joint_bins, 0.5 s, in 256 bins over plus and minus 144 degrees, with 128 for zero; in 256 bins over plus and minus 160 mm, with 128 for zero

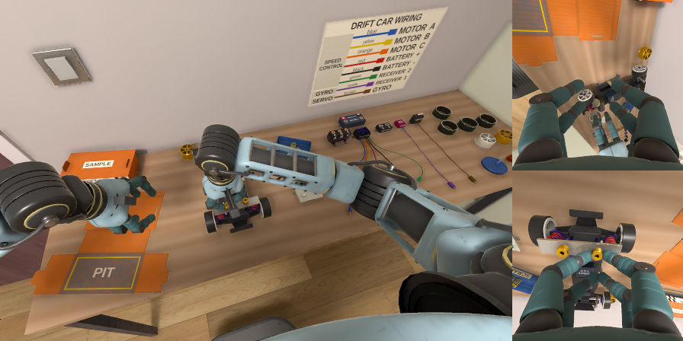R joints 48 21 -63 105 -136 102 152, 442 -36 136, 17 2 -98, -9 100 0, 12, tips 18 -14 131, 19 14 131, -19 7 131, -19 -6 131. L joints 48 59 -58 132 -122 76 50, 435 140 202, 37 -26 -89, 88 -22 43, 36, tips 19 26 131, 19 -26 131, -19 -26 132, -19 26 131. Torso joints 764. Base. Head -17 53. Camera 125 -21 656, 58 -18 -80, -29 -96 0

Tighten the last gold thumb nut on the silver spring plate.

133 132 124 128 140 120 83 55 129 122 128 128 134 128 128 138 129 128 117 128 128 128 128 128 128 128 128 83 128 128 128 128 128 128 128 128 128 128 128 128 128 128 128 128 128 128
